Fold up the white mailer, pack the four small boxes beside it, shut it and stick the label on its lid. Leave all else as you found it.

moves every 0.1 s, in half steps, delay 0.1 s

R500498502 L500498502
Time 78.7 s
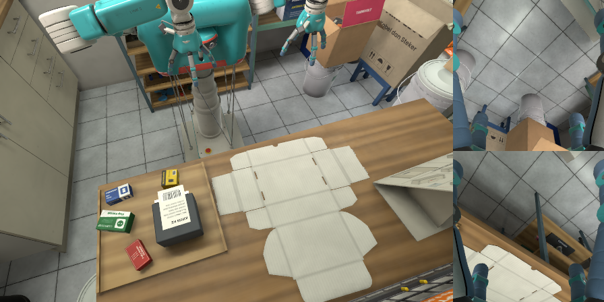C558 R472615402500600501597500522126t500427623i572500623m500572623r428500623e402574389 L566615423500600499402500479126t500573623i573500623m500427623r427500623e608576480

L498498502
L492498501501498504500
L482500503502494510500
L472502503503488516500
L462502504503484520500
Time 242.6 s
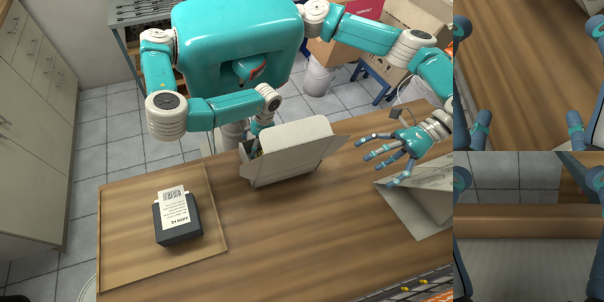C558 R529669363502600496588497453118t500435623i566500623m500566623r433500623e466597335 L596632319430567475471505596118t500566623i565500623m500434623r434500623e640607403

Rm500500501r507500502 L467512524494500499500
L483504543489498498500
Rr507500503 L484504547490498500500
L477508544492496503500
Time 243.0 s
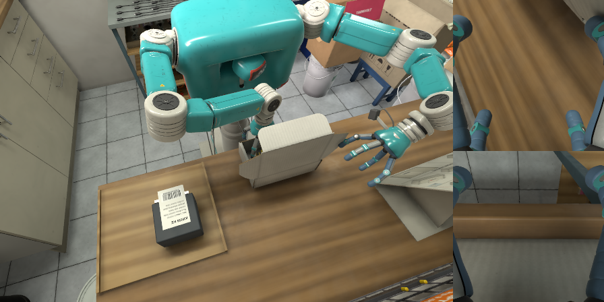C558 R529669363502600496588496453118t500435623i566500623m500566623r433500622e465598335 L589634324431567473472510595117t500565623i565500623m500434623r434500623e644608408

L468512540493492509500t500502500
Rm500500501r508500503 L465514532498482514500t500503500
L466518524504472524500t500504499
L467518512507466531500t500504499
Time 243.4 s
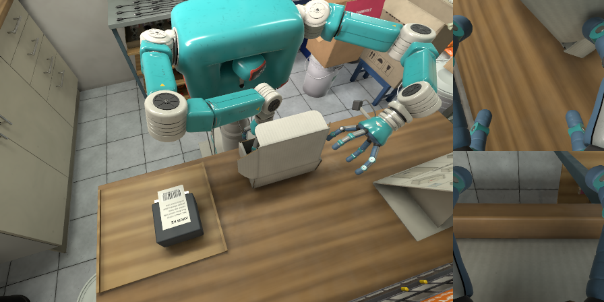C558 R529668363502600496588497453118t500435623i566500623m500566623r433500623e466597335 L583636332430561464464512592115t500564624i565500623m500434623r434500623e649609417

Rm500499501 L467516497510466535500t500504499
L467508483506472534500
L470502468501482528500t500502500
Rr509500502 L479500457500486522500
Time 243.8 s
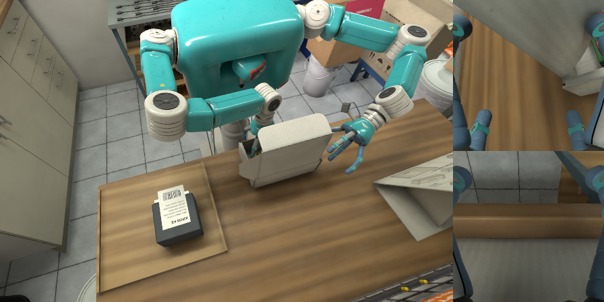C558 R529668363502600496588497453118t500435623i566500623m500566623r433500623e466597335 L575639331426544449442495581119t500567623i565500623m500434623r434500623e650616420

L488502453503486518500e483514470
L494506454508486513500t500499500
L501510455514486510500
L502510465513490506500t500497500
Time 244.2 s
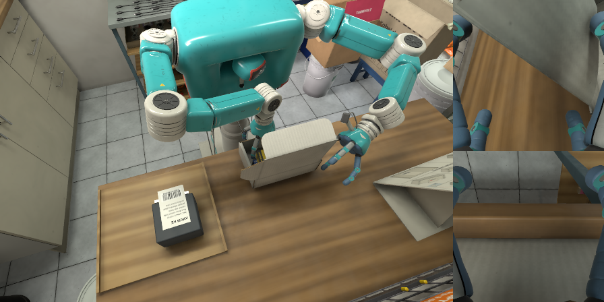C558 R529668363502600496588496453118t500435623i566500623m500566623r434500623e466597335 L573640322426537444436485575121t500569622i565500623m500434623r434500623e646618414

L503504481507494503500t500497501
L503498508498498498500t500496501
Rm500498501 L504490538490498491500t500495501
Rr510500502 L510486557489500486500t500496501
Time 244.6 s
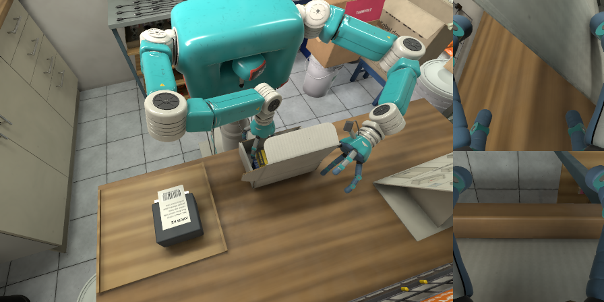C558 R529668363502600496588496453118t500435623i566500623m500566623r434500623e466597335 L573641320427538442433482573120t500568623i565500623m500434623r434500623e648616416

L516486560493500483500t500496501
L525488553501502484500
L538490546509504480500
Rr510500503 L553486538507510479500t500500501
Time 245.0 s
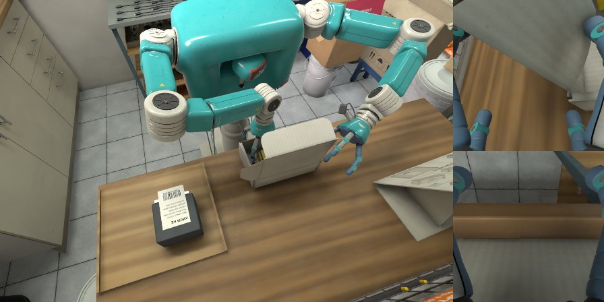C558 R529668363502600496588496453118t500435623i566500623m500566623r434500623e465597335 L576638332432543441432492573116t500564623i565500623m500434623r434500623e652608423

L560478530494520477500t500502500
Rm500497501 L550478522487520482500
Rr511500503 L524486510
hold
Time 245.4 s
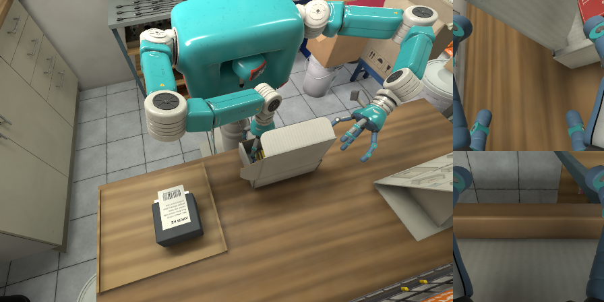C558 R529668363502600496588496453118t500435623i566500623m500566623r434500623e465597335 L587635339434553447440504580117t500565624i565500623m500434623r434500623e654604432

hold
hold
hold
R498504498 L501496540497520482500e505476517
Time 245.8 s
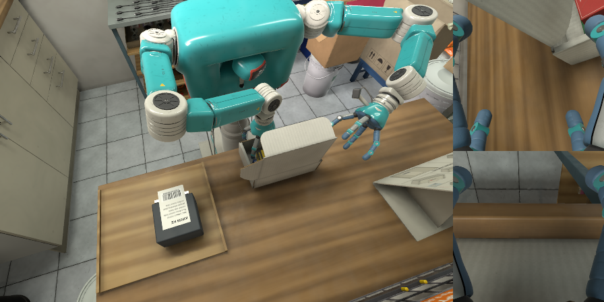C558 R529668363502600496588497453118t500435623i566500623m500566623r434500623e466597335 L588634340433553447441505580117t500565624i565500623m500434623r434500623e654604433

R498484498m500496501 L497492582494538464500
R498444500r511500503 L489490593493546457500
R494408501504502499500m500499500r501500500 L477494583491548457500
R481400495505504493500m500502499r493500498 L465498569490552455500
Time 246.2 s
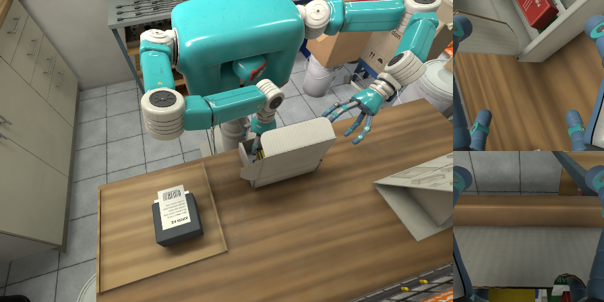C558 R528658363501600499588499453115t500435623i566500623m500563624r443500626e463592336 L585634357438570464472523593117t500565624i565500623m500434623r434500623e655597438

R463412488506504485500r491500498e424458496 L457504556490554455500
R437432476508506472500m500502500e371474495 L454506550490554455500
R415448468509508460500 L451506549493552457500
R403456466510510454500 L439508537498544454500
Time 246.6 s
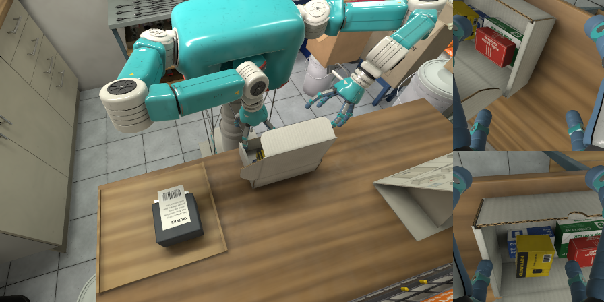C558 R517643358520598504584485448118t500435623i566500623m500566623r435500624e437587335 L576636369454587481519530593117t500565624i565500623m500434623r434500623e652594428

R404460461514510453500 L426514520504534453500
R415468443524514451500 L411518501510524450500
R427476425534520450500 L403524488514516449500
R431480414538522447500 L404538482513510457500e362482367
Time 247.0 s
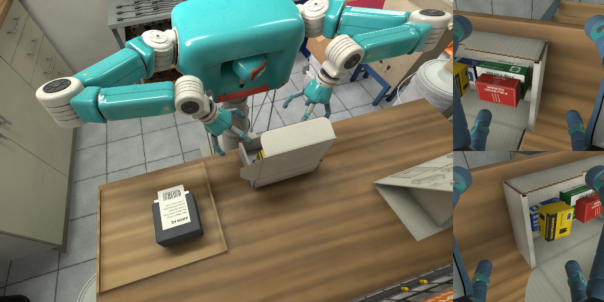C558 R500636346554583516569467435118t500435623i566500623m500566623r435500624e400594348 L558640370486599495545511589117t500565624i565500623m500434623r434500623e634591397

R437480413536522449500 L414552484509506470500e376504403
R463484411529522467500 L439564490504502485500e419526441
R492488406526522485500e510522488 L461576494
R518490404522520500500e544510458 L483578497
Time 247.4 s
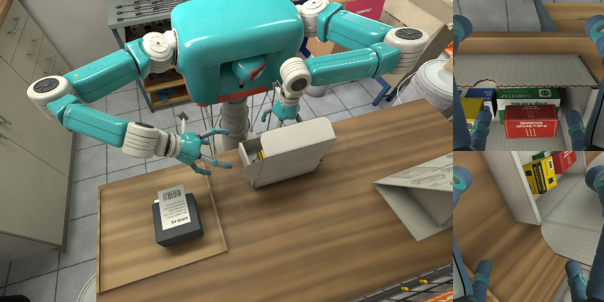C558 R492632329575562521549468419118t500435623i566500623m500566623r435500624e390600355 L545652367501600500548500588117t500565624i565500623m500434623r434500623e617593383

R530492402518520509500 L494572501
R532494403516520513500 L498550502
R532490401518522513500 L500526502
R532490401518522511500 L500516502
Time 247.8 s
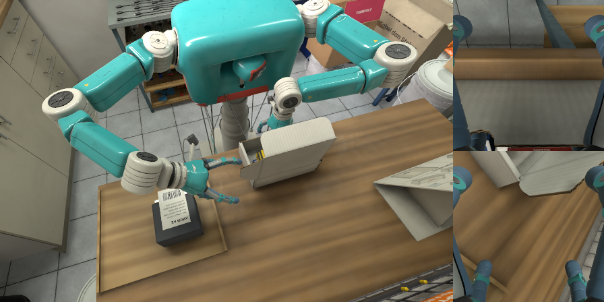C558 R499631305574564519536486408118t500435623i566500623m500566623r435500624e406602343 L544666366500600500548500588117t500565624i565500623m500434623r434500623e614602381

R531492408514520512500 L501514504500502500500
R519496442508512509500e558488474 L500512502
L498516502
R498496498500502500500
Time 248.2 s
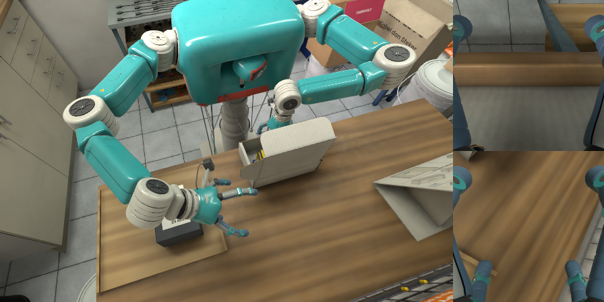C558 R504630292572567518529494404118t500435623i566500623m500566623r435500624e419601337 L544668366500600498548502588117t500565624i565500623m500434623r433500623e614603381

Lr501500501
Lr502500501
hold
Lr503500501
Lm500500501
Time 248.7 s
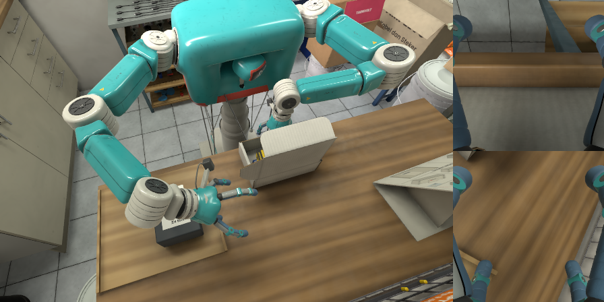C558 R504630292572567517528494404118t500435623i566500623m500566623r435500624e419601337 L544668366500600497548503588117t500565624i565500623m500434623r433500623e614603380

R498500498
Lr504500502
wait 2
R523512504504500501500
R548524510506498501500 Lr505500502
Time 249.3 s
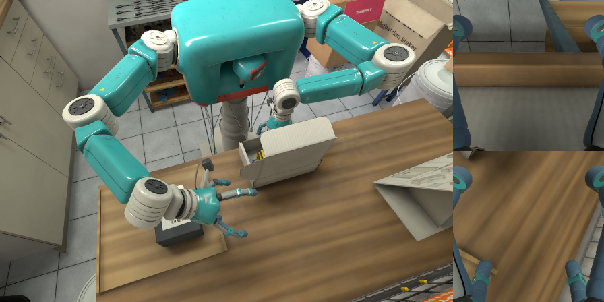C558 R503630292572567517528494404118t500435623i566500623m500566623r435500624e419601337 L544668366500600497548503588117t500565624i565500623m500434623r433500623e614603380

R563532514507498503500 Lr505500501
R556528517506498501500
R529514530498500498500
R501502542487500496500 Lr506500502
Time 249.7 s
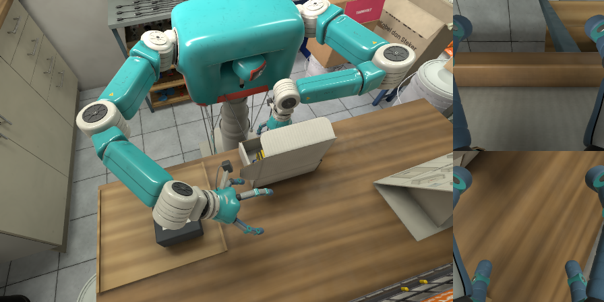C558 R515636296571567521529499404118t500435623i566500623m500566623r435500624e425604335 L544668366500600496548503588117t500565624i565500623m500434623r433500623e614603380

R488496551483500495500e437488523 Lm500500501r506500502
R491498552485502492500
R499504553490504491500
R507510552498510488500t500497500 Lr507500502
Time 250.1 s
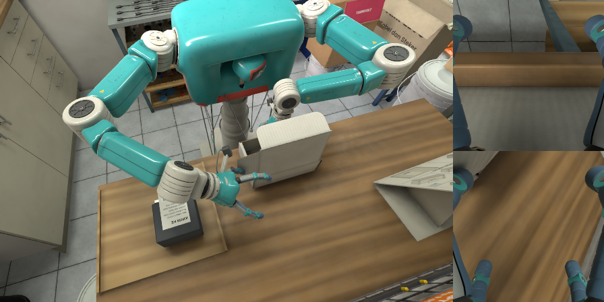C558 R514636306574566513528487405116t500437623i566500623m500566623r435500624e413603339 L544668366500600496548503588117t500565624i565500623m500434623r433500623e614603381

R516516546510522484500
R520520537519532481500t500495500
R526518524524534476500
R533512513526532471500 Lr508500501
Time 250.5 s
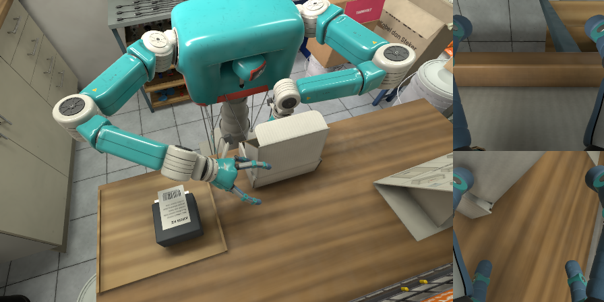C558 R517640315583556504509493401118t500435624i566500623m500566623r435500624e407605342 L544668366500600496548503588117t500565624i565500623m500434623r433500623e614603381

R538506498522524472500
R542500485514518475500 Lr508500502
R540498473511514482500
R533502466512512490500e532508485
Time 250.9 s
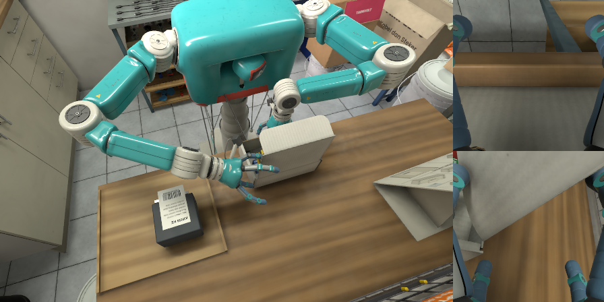C558 R524641315591541497494507400120t500432623i566500623m500566623r435500624e409611341 L544668366500600496548503588117t500565624i565500623m500434623r434500623e614603381

R526508461516514497500t500501500e532498485 L500514502m500499500r508500502
R520508462516514499500t500502500
R510506476510510500500t500503500
R501500492t500505501
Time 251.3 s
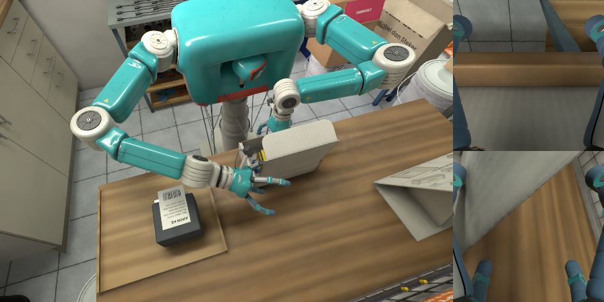C558 R530642307593537493486518403122t500430622i566500623m500566623r435500624e415613339 L544668366500600496548503588118t500565624i565500623m500434623r434500623e614603381

R485492519492502501500
R470486539485500505500t500506501
R459486545483500509500
R452488541488500514500
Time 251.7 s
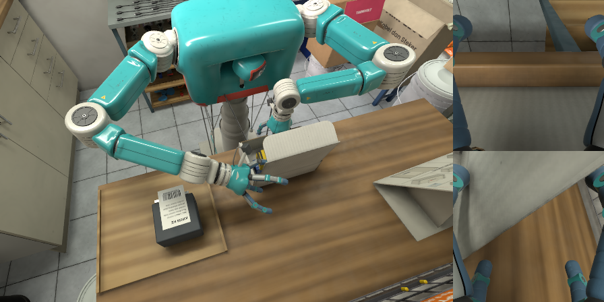C558 R527641311592538490484514402119t500434623i566500623m500566623r435500624e412607340 L544668366500600496548503587118t500565624i565500623m500434623r434500623e614603380

R444488528495496519500 Lr508500503
R440488514498492523500e458468529
R433482501489486520500t500499501
R436474495478480512500t500498500
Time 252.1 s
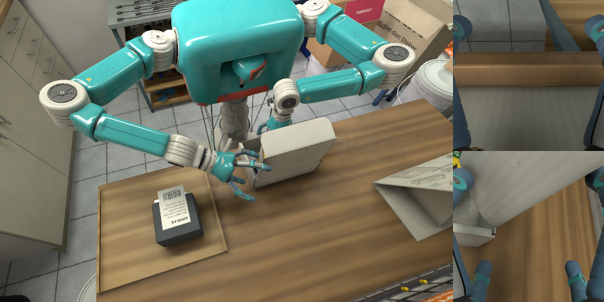C558 R514639317586550490486505401116t500437623i566500623m500566623r435500624e401594347 L544668366500600496548503588118t500565624i565500623m500434623r434500623e614603380

R459482497485484505500
R486492498494494503500 Lm500501500r508500502
hold
R502498500500500500500
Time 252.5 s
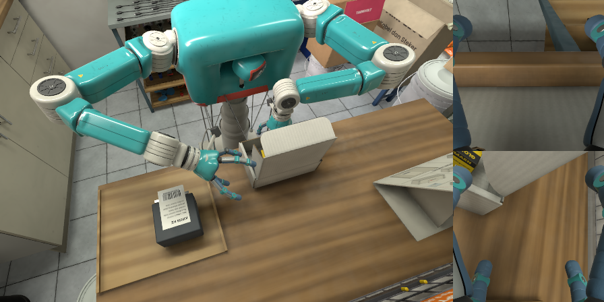C558 R507636316584553493495494400118t500435623i566500623m500566623r435500624e397595349 L544668366501600496548503588118t500565624i565500623m500434623r434500624e614603380

hold
R503502491500496500500 L500512502t500496500i496500500m500505501r508500501
R504516461496478499500e517560481 L500500502t500489500i488500500m500513501r512500500
R504530428491460495500e546598462 L500488502t500489500i488500500m500514501
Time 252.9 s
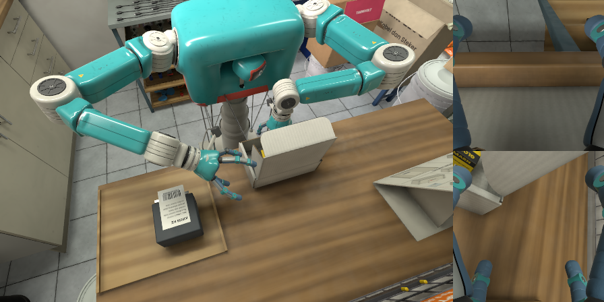C558 R507636316585553494496494400118t500435623i566500623m500566623r435500624e398596349 L544668366501600497548503588117t500564624i564500623m500434623r434500623e613603380

R519540422485448492500 L498458500506498501500t500492500i488500500m500513501r512500500
R542542436478444488500 L498422502t500495500i489500500m500512500r511500500
R559542454477446486500 L499402504i495500500m500509500r510500500
R569544466477450486500 L498394502500498500500t500496500i495500500m500504500r505500500
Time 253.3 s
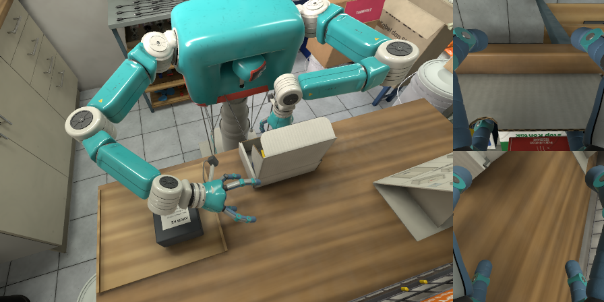C558 R512643301586548518530483406118t500435623i566500623m500566623r435500624e413616340 L544659366500600499548500588091t500553624i550500623m500448623r448500623e614598381

R571534486482462489500 L497396505t500493500m500503500r504500500
R567522511491478493500 L493396507t500500499i493500500m500506500r506500500
R561512524496488499500 L491396510t500490499i479500496m500522496r521500496
R559510527498492500500 L491396510t500497500i499500500m500501500r500500499
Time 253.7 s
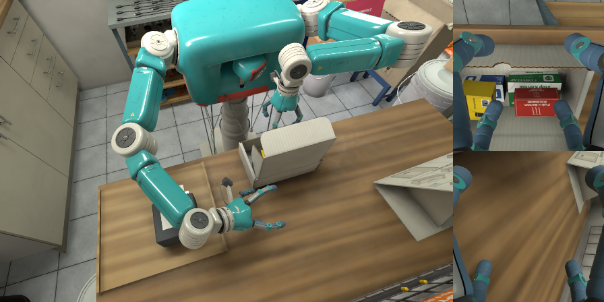C558 R528651299582543538553469421118t500435623i566500623m500566623r435500624e441625335 L543634368500600499547501588078t500548623i543500623m500456623r457500623e613583383

R559508527498494502500e542498497 L494398499i505500500m500495500r495500500
R554504530e532498497 L496404478
R537500524500500500500e514502502 L498408462t500501500
R515498520 L500410453e473458507
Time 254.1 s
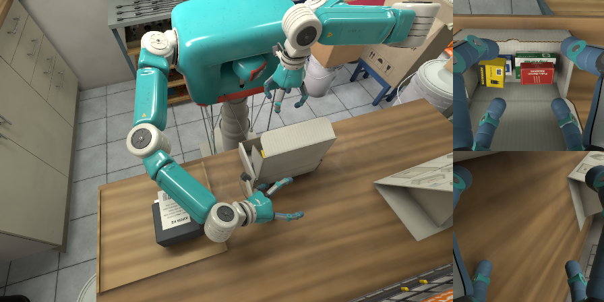C558 R539653305580544541557469424118t500435623i566500623m500566623r435500624e447624335 L542616366500600500547500588073t500544623i542500623m500457623r457500623e610575385

R500498514 L506432440504498499500e473456511
L515470420508498501500e473482498
L521498405511500502500e471508485
L526512400511500504500e464510482
